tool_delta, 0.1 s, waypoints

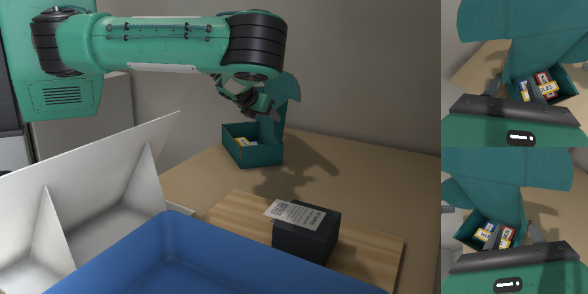R 150 337 1080, 56 61 56, 71 0 -71, 56. L 94 337 1301, 72 68 -13, -19 1 -98, 57. Base. Camera 511, 0 38 93, 100 0 0

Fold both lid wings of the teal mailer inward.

R504490499500499500499 L507509500507487493499 B500500500
